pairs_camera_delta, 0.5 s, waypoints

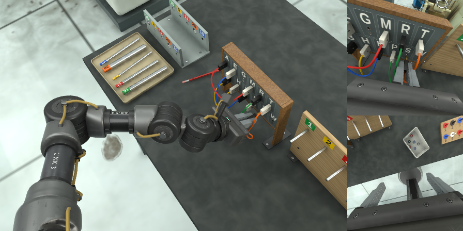R 261 269 559, 12 50 86, 48 72 -49, 110. L 213 10 1017, 77 -16 62, 54 69 -49, 9. Base. Camera 1037, -12 -50 -86

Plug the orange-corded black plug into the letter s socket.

R: position x=+0 y=+0 z=+0 | L: position x=+7 y=+1 z=+9 rotation rx=+0.1 ry=+0.1 rz=-0.1 grip=-9 | base forward=+0 left=+0 turn_left=+0.0
